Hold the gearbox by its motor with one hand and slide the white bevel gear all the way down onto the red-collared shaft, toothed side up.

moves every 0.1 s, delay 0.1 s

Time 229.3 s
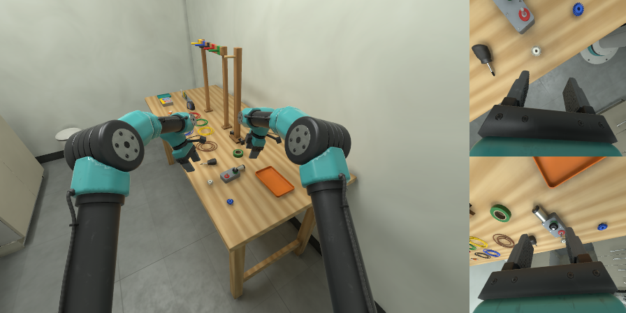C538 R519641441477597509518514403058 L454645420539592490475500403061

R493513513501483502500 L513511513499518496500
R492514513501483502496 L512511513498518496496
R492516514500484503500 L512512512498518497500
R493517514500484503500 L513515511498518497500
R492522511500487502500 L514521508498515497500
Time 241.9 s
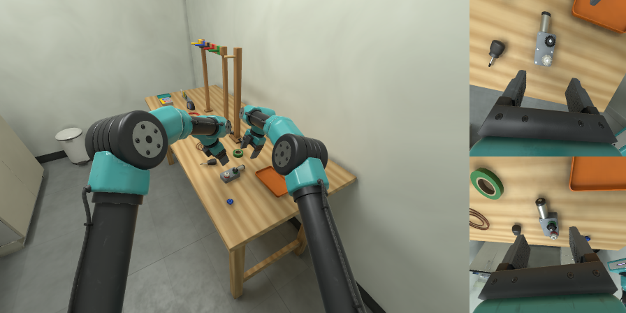C538 R516645446469595499557517420070 L483639426530593521558500419070

hold
hold
hold
hold
hold
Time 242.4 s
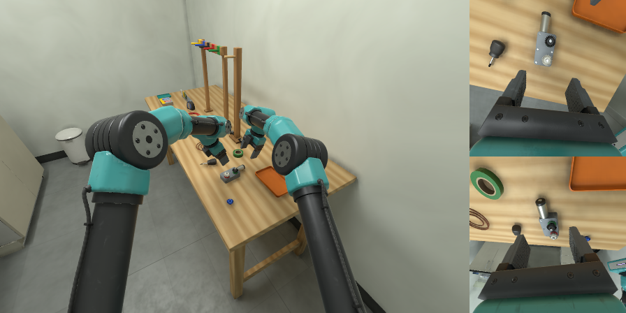C538 R516645446469595499557517420070 L483639426530593521558500419070

done
